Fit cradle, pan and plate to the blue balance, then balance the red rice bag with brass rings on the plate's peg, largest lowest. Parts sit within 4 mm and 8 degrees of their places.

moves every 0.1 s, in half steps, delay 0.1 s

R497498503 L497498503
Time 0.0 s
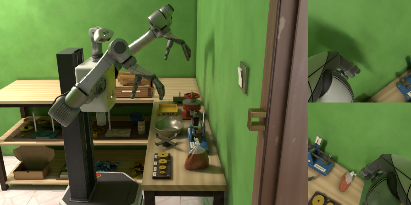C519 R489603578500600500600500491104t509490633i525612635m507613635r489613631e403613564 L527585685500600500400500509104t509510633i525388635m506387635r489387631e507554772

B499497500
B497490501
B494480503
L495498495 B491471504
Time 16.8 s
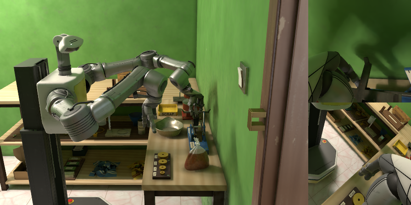C519 R491637571504599483474517595098t509495634i526608636m506610635r489543572e435601501 L552654656500600499419500442021t514476634i517425635m507452568r489453560e489593719

R501512556497476497500t502510500i500490500m500489500
R501516566495468497500t502509500i500491499m500489500 L499492504t500500499i500499500
R499516566495464497500t502510500i500491500m500489500 L497482503t500501500
R497516564495462497500t502511500i500490500m500489500 L497468505t499504500i500495500m500500501
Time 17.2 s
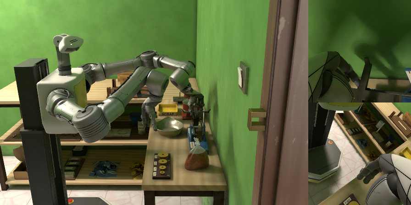C519 R492640582509598481457521588075t511506634i526597635m506597635r489543572e448605509 L552653657500600499419499442025t514478634i517423635m507452568r489453560e489593719

R497516564495462497500t502511500i500489500m500489500 L495458509t499505500i500494500m500501506r500502505
R499516564495464497500t502510500i500489500m500489500 L495452528500498500500i499495500
R500516562495464495500t502509500i500489500m500489500 L495454557500492500500t500501500m500500507r500501506
R497516564495464495500t501509500i500489500m500489500e555512556 L495456581500486500500i499499500m500500506r500501506
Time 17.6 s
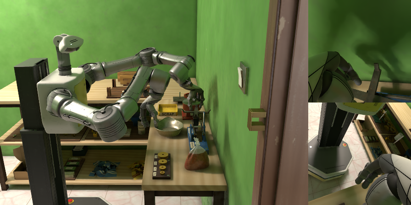C519 R492644595517597481435525572048t513519634i526583636m506583635r489543572e461609520 L552644661500600499420500441031t513483634i517417635m507453573r489455565e486587724

R497516564497464495500t501509500i500494500m500495500e553508558 L491456595500482500500m500500505r500501505
R498516562497464495500t500502500i500495500m500495500 L489458601500480500500m500500504r500502504
R498516560497464495500t500502500i500497500 L491462601500478500500m500500502r500501502
R498516560497464495500t500501500 L491468601501478502500
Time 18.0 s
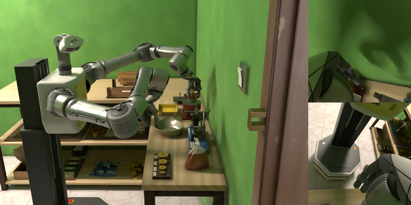C519 R492648609525595484419530550032t515526634i526574636m506575635r489543572e471611532 L550635682501600499429500430031t513482634i516417635m507453580r489457571e481583738

R500516560498462493500t501511498i499494499m500495498r500500497 L491472603501478502500
R500516560498462493500t500501500i500499500m500499500r500500499 L490480605502478501500
R498516560500464494500t500503499i500498499m500498499e529480555 L490488607502480501500
R498516560500464494500t499496501i500503500m500502501r500500501 L490492607500480500500
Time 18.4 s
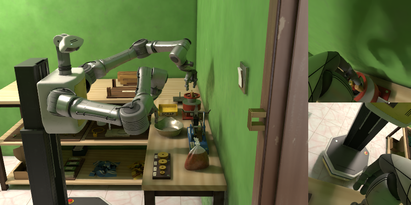C519 R493652623533594491409534525023t515531633i525570635m506571635r489543570e479611545 L548630704501600499441500419031t513482634i516417635m507453580r489457571e473581751

R499516558500464494500i500502500r500500501e528498559 L490494605500478500500
R499518558500464494500e522484558 L492498606502478501500
R499516556502464494500e520482557 L493500604502480501500
R499516556502464494500 L491506603502480501500
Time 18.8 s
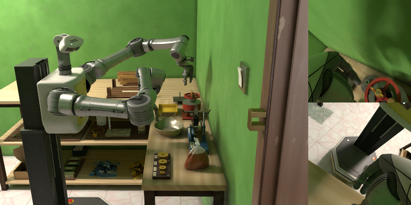C519 R494656636538592500408538499028t515529634i525572635m506573635r489543571e484608558 L547630728500600499455499411031t513482634i516417635m507453580r489457571e466582762

R499514556502462492500 L489512603500478500500
R499518556502464492500 L490526599500478500500
R501516558502466494500 L491536595502478501500
R501516552501474496500 L493548589502478501500
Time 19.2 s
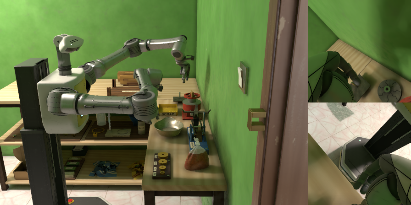C519 R494660650541591512413542474028t515528634i525572635m506573635r489543571e487611571 L545634751500600499470499405031t513482634i516417635m507453580r489457571e460585770

R500512539503484497500 L494556585502478499500
R500506523 L492560583502478499500
R498502508 L491562580500478500500
L492562577500482500500
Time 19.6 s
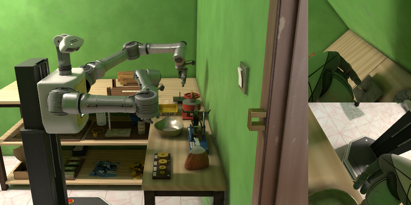C519 R495662658541590517417544466028t515528634i525572635m506573635r489543571e488612576 L543649773500600499489499401031t513482634i516417635m507453580r489457571e457591774

L493558573502486499500
L495546559502490499500
L493530540
L495514519501498498500
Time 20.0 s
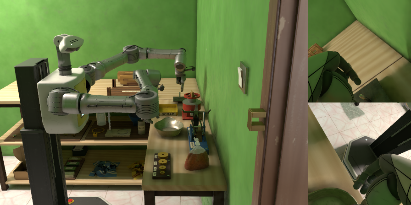C519 R495662658541590517417544466028t515528634i525572635m506573635r489543571e488612576 L543660785500600500496500400031t513482634i516417635m507453580r489457571e456596777

L497502505
hold
hold
hold
hold
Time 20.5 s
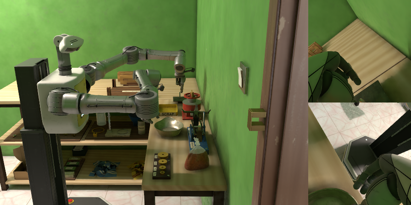C519 R495662658541590517417544466028t515528634i525572635m506573635r489543571e488612576 L542661787500600500497500400031t513482634i516417635m507453580r489457571e456596777

R497498495 L497496495
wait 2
L499496498
hold
R499500498
R499510498
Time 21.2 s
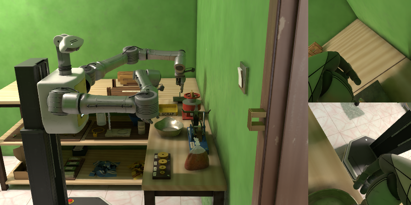C519 R495662657541590517417544466028t515528634i525572635m506573635r489543571e488612576 L542661787500600500497500400031t513482634i516417635m507453580r489457571e456596777

R498524499
R500542500
R504556499
R508552502
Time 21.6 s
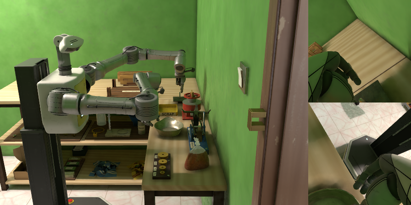C519 R495670657541590517417544466028t515528634i525572635m506573635r489543571e487618576 L542661787500600500497500400031t513482634i516417635m507453580r489457571e456596777

R510542503
R510530503
R508522502
R502512501
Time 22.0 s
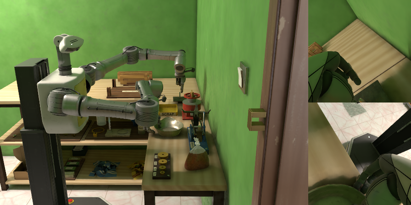C519 R498679658541590517417544466028t515528634i525572635m506573635r489543571e487623577 L542661787500600500497500400031t513482634i516417635m507453580r489457571e456596777

hold
hold
hold
Rt500502500i500499500m500498500
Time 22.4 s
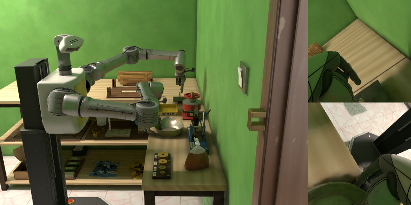C519 R498680659541590517417544466027t515529634i525572635m506572635r489543571e487623577 L542661787500600500497500400031t513482634i516417635m507453580r489457571e456596777

Rt501505500i500496500m500495500
hold
Rt501504500i500496500m500495500
Rt501504500i500496500m500495500
Ri500496500m500495500
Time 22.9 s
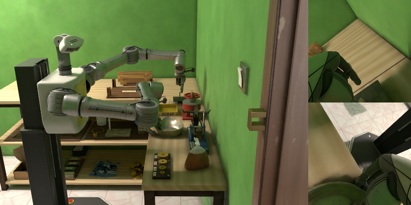C519 R498680659541590517417544466017t516534634i525568635m506567635r489543571e487623577 L542661787500600500497500400031t513482634i516417635m507453580r489457571e456596777

Rt501504500i500496500m500495500
Rt501504500i500496500m500495500
Ri500496500m500495500
Rt501504500i500495500m500495500
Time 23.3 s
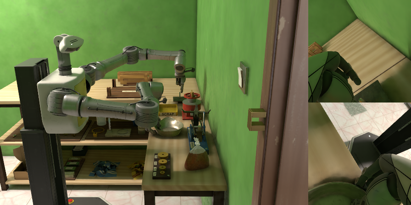C519 R498680659541590517417544466006t517539634i525562635m506560635r489543571e487623577 L542661787500600500497500400031t513482634i516417635m507453580r489457571e456596777

Ri500495500m500495500
Rt501504500i500495500
Rt500499500m500499499
Rt501508497i499497498m500496497r500500499
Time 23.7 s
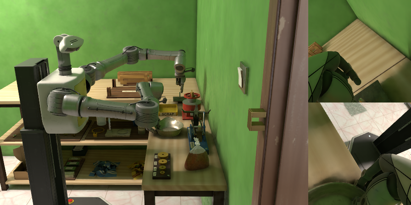C519 R498680659541590517417544466001t517540635i526558636m506556636r489543571e487623577 L542661787500600500497500400031t513482634i516417635m507453580r489457571e456596777

Rt502516494i498494497m500493496r500500497
Rt502522491i498492496m499491495
Rt502520492r500500497
Rt502519492i498491496m499490495r500500497
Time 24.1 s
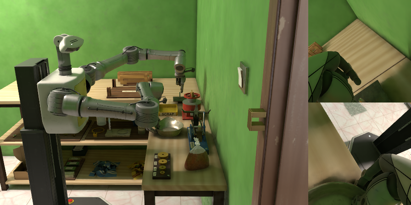C519 R498680659541590517417544466000t517543633i525558635m506556635r489544568e487623577 L542661787500600500497500400031t513482634i516417635m507453580r489457571e456596777

R499496498t502519492r500500497
R494484498t501519493r500500497
R486470498t501519493r500501497
R477452500t501519493r500501497
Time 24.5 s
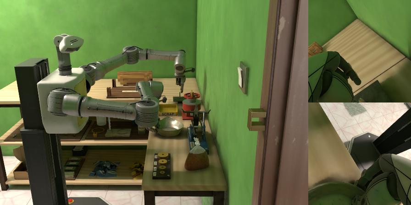C519 R496676659541590517417544466000t517542634i525557635m507555635r489544564e487621577 L543661787500600500497500400031t513482634i516417635m507453580r489457571e456596777

R473436499t501519492r500501497
R475416500501500498500t501520492m499492496
R478400498502500494500t502521491i499492497r500501498e502426501 Le507506496
R480390497503500490500t502521492e496392493
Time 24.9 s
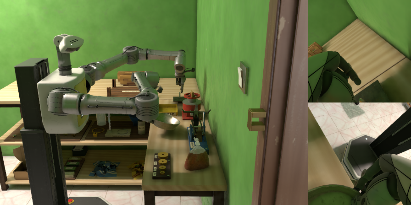C519 R492660659543589517418546466000t517542634i525557635m506555635r489545561e488610577 L543661787500600500497500400031t513482634i516417635m507453580r489457571e456596777

R482388497505500491500t501521492r500502499e491398494
R490388497505500491500t501520492e489418495
R502394494505500489500t501520492e487432494
R525414490505500489500t501520492
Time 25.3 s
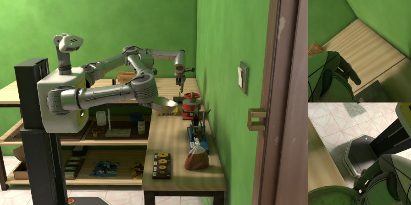C519 R491633658550584521422554468000t517542634i526557635m506556635r489547560e485590575 L542661787500600500497500400031t513482634i516417635m507453580r489457571e456596777

R549440486505500489500t501520492e487458486
R576470485506500487500t501520492e489466487
R594494482506500487500t501521492e496494484
R603510480503500488500t501521492e503516490
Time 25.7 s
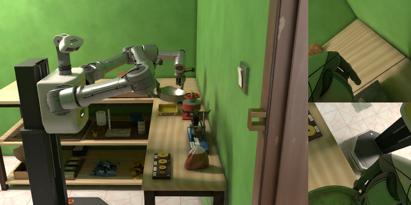C519 R509628655556579524427561470000t517542634i526557635m506556635r489547560e483584571 L542661787501600500497500400031t513482634i516417635m507453580r489457571e456596777

R605516481503500488500t501520492
R598516483505500489500t501521492
R587516484505500489500t501521492
R564512486t501521492
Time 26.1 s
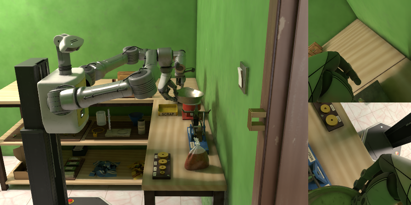C519 R531632652560575526430566471000t517542634i526557635m506556635r489547560e485589571 L543661787500600500497500400031t513482634i516417635m507453580r489457571e456596777

R538506491t501521492
R516502496t501521492
Rt501520492i497492497
R497498497501500496500t501520492
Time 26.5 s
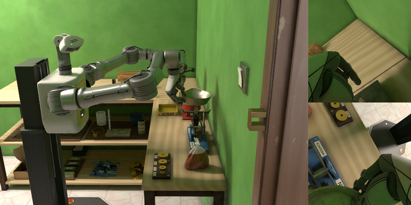C519 R534633652561575526431566471000t517542634i526557635m506556635r489547560e485591572 L542661787500600500497500400031t513482634i516417635m507453580r489457571e456596777

R497498497t501520491
Rt501520491
Rt501520491
Rt501520492 Lt499503501i501495501m500500504r500500501
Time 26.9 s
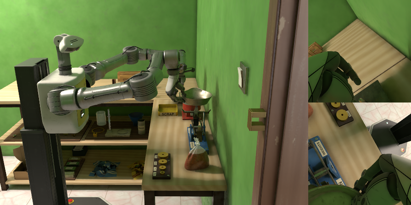C519 R534633652562574526431567471000t517542634i525558635m506556635r489547560e485591572 L543661787500600500497500400031t513482634i516417635m507453580r489457571e456596777

Rt500520492 Lt498512502i503486502m499499522r500502514
Rt500520492 Lt497521501i505479501m498477545r498489542
Rt500521492 Lt496523498i506480499m499442548r497458557
Rt500521492 Lt498516497i506485497m501439531r498432543
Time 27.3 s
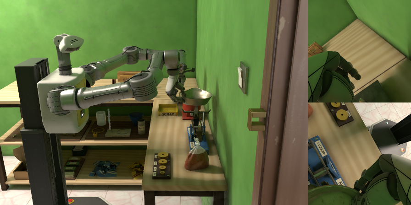C519 R534633652562574526431567471000t517542634i525557635m506556635r489547560e485591572 L542661787500600500497500400072t510502635i521396637m505431626r488447614e456596777

Rt500521492 Li504492498r500441518
Rt500520492 Lm501483500r503473501
Rt500520492 Lr502489499
Rt500520492 Lt500501500
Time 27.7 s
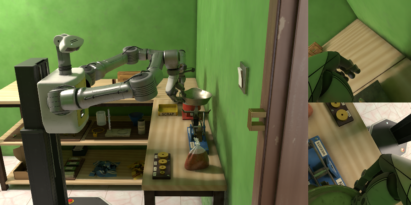C519 R534633652562574526431567471000t517542634i525558635m506556635r489547560e485591572 L542661787500600500497500400104t509509633i525388635m506388635r489391632e456596777

Rt500521492
Rt499521491 L497498497
R499506498500500500500t499521491 L494510498
R499516498499500502500t499520491 L494524500
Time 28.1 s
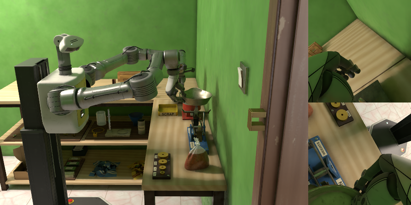C519 R534634652562574526431567471000t517542634i525558635m506556635r489547560e485591572 L542662787500600500497500400104t509510633i525388635m506388635r489387632e456597777

R501530498499498504500t499520491 L491542504500502500500
R501540498498498506500t499520491 L489554503
R499542496499498504500t499521491 L489552503500502500500
R499538496t499521492e504522501 L494542500
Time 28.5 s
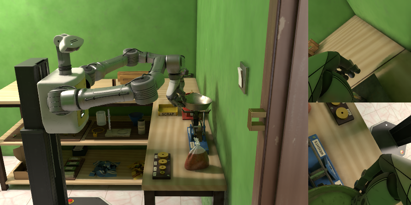C519 R535643652558577526429563469000t517542634i525557635m506556635r489547560e486596572 L540674788500600500495500400104t509510633i525388635m506388635r489387632e455601778

R497528495t499521492e503514503 L497532497
R497518497t499521492e504510507 L497524497
R497508497t499520491 L496512499
R496502499t498520491
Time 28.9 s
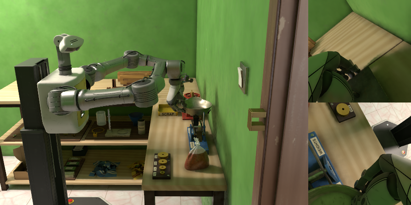C519 R535647651558577526429564469000t517542634i525557635m506555635r489547560e486598572 L540679788500600500495500400104t509510633i525388635m506388635r489387632e456604778

Rt498520491
Rt498520492i499492497m500493497 L499496498
Rt498516494i499494497m500495497 Lt501495501i500504501m500502500r500502499
R499498498500500500500t499505498i500498499m500498499 Lt501492501i500507501m500505500r500505499
Rt500499500i499500500m500501500 Lm500505500
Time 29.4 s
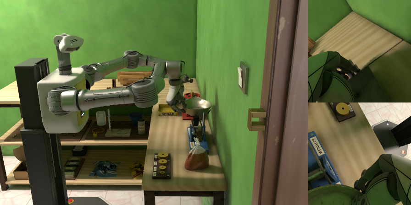C519 R535647651558577526429564469000t517541634i525557635m506556635r489547560e486598572 L540679788500600500495500400100t509507634i525392636m506390635r489389631e456604778

Ri500501500 Lt500500501i500504500m500505500r500505500
R497498497500500500500m500501500 Li500499500m500505500r500506500
Rt500500499i500502500m500501500 Lm500505500r500506500
Rt500498499i500504500m500503500 Lm500505500r500506500
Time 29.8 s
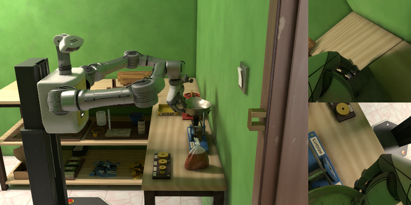C519 R535647651558577526429563469002t517539634i525559635m506557635r489547560e486598572 L540679788500600500495500400096t509507634i525393636m506396635r489396631e456604778

Rt499493500i500508500m500509500r500499503 Lm500505500r500501500
Rt498490500i500510500m500513500r500497506 Lm500501500r500501501
Rt498490501i500510501m501512501r500497507 Lt500490502i500504501m500501500r500502501
Rt499495501r500498507 Lt500481503i499509502m500503500r500503501
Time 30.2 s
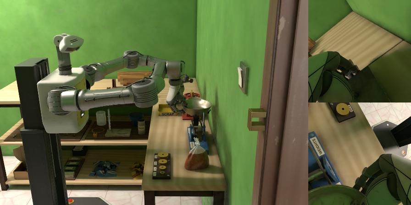C519 R535647651558577526429563469023t515530634i525569635m506569635r489544566e486598572 L540679788500600500495500400095t509507634i525393636m506398635r489396631e456604778

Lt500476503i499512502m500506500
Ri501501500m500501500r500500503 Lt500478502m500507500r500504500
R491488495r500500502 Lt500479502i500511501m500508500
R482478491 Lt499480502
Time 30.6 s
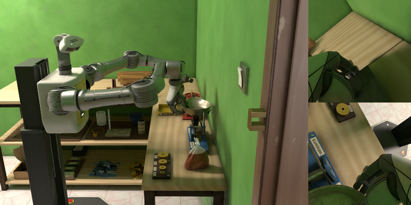C519 R534646651558577526429563469027t515529635i526572635m507572636r489543571e486597571 L540679788500600500495500400091t510503635i525395636m506398635r489396631e456604778

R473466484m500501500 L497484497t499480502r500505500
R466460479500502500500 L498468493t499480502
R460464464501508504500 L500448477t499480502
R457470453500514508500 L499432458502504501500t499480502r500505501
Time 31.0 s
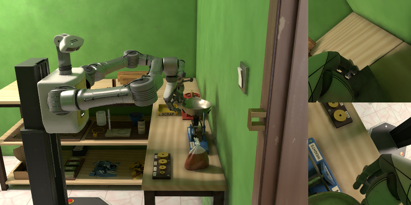C519 R529640648558577525429563470028t515529635i526572635m506573636r489543571e484593565 L541675787500600500495500400088t510502635i525396636m506400635r489397631e455601778

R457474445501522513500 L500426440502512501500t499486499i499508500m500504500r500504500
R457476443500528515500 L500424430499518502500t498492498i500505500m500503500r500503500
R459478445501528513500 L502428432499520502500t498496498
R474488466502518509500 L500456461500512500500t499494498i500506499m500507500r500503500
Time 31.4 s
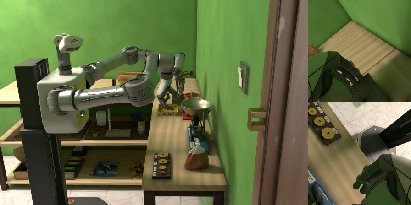C519 R519635636555582515420557484028t515529635i526572635m507573636r489543571e480590555 L541659774500600500485500401056t513480636i524409637m506407635r489403631e455594777

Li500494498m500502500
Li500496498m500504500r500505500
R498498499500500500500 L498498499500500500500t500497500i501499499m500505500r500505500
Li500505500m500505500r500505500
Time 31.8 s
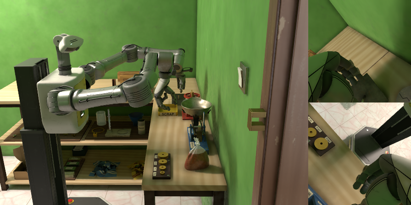C519 R517634633554583513417555488028t515529635i526572635m507573636r489543571e480590554 L541656771500600500482500402050t514476634i524406635m506412635r489407631e455593777

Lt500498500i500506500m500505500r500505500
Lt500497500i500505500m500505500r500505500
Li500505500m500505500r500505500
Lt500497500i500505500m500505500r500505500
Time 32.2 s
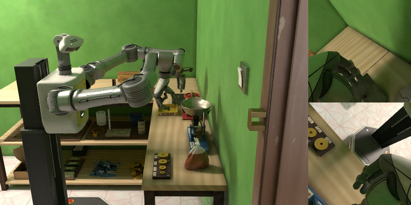C519 R517634633554583513417555488028t515529635i526572635m507573636r489543571e480590554 L541656771500600501482501402039t515472634i525414635m506420635r489414631e455593777

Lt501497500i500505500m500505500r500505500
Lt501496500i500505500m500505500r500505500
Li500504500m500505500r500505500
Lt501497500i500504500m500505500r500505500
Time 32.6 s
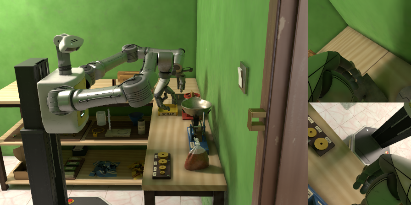C519 R517634633554583513417555488028t515529635i526572635m507573636r489543571e480590554 L541656771500600501482501402029t515469634i525420635m506426635r489421631e455593777

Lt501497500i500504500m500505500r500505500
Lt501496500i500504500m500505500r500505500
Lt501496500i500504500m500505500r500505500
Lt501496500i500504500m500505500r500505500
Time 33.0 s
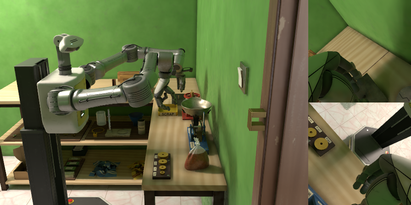C519 R517634633554583513417555488028t515529635i526572635m507573636r489543571e480590554 L541656771500600501482501402020t516464634i525425635m506432635r489427631e455593777

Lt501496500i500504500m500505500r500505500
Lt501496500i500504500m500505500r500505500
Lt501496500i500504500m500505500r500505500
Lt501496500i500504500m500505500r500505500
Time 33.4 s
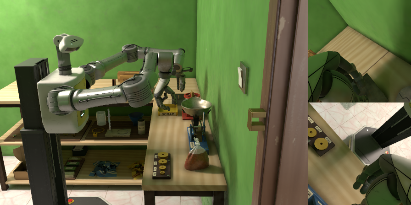C519 R517634633554583513417555488028t515529635i526572635m507573636r489543571e480590554 L541656771500600501482501402009t517460634i525430635m506438635r489433631e455593777

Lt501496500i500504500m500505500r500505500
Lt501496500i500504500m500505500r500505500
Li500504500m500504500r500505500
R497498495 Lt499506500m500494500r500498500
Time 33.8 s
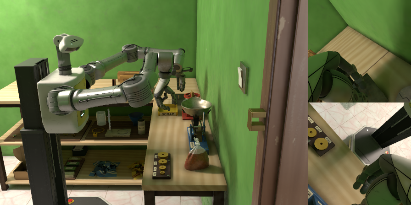C519 R517634633554583513417555488028t515529635i526572635m507573636r489543571e480590554 L541656771500600501482501402000t518455634i525435635m506444636r489439631e455593777

R493496486500502500500 Lt498511500i500498500m500489500r500493500
R487492470501506502500 L499496498t498513500i500494500m500486500r500490500
R481488449502516507500 L499494498t498512500i500491500m500488500r500490500
R475486433503524511500 L497494497t498511500i500489500m500489500r500489500
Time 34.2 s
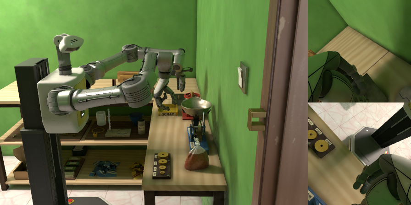C519 R515633627553584511416553494028t515529635i526572635m507573636r489543571e477590548 L541656771500600500482500402021t515468634i525430635m506430635r489430631e455593777

R472484426505528512500 L490500497500504500500t498511500i500489500m500489500r500489500
R472482426505528512500 L488506497501510504500t498512500i500489500m500489500r500488500
R472482426507528514500e460490442 L493506496504520509500t498512500i500489500m500489500r500489500
R472482426507530514500 L497504497505528514500t498511499i500489500m500489500r500489500
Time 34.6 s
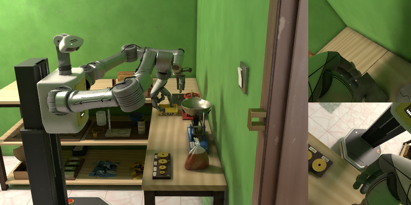C519 R510630612547588505412547511028t515529635i526572635m507573636r489543571e469588534 L540657771498600501477501403046t514480635i525418635m506418635r489417632e454593777

R473482424507530512500 L497504497505532514500t498511499i500489500m500489500r500489500
R473484424508530510500 L497502497507532514500t498511500i500489500m500489500r500489500
R471482424510530511500 L497502495507534514500t498511500i500489500m500489500r500489500
R471482424510530511500 L497502495507534512500t498511500i500489500m500489500r500489500
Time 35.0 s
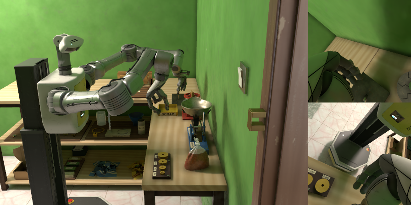C519 R503626594539592500414536537028t515529635i526572635m507573636r489543571e457587520 L539658770486599508451500413077t511496634i525402635m506402636r489402632e453593778

R474484427510528509500 L497502497510532511500t498511500i500490500m500489500r500489500
R476486434509524506500e443494458 L497502497510532511500t498511499i500489500m500489500r500490500
R482490452505514505500 L495504495510532511500m500492500r500492500
R487492472501506502500 L495506497510532511500
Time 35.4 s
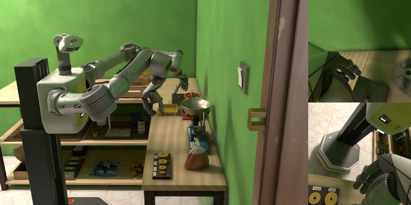C519 R498623580534594500420529553028t515529635i526572635m507573636r489543571e444586510 L539659770481596519431501428104t509509633i525389635m506389636r489388632e452593779

R493496488 L497506497511532511500
R497498497 L495506497512532509500
L493506494512534508500
L493506496512534508500
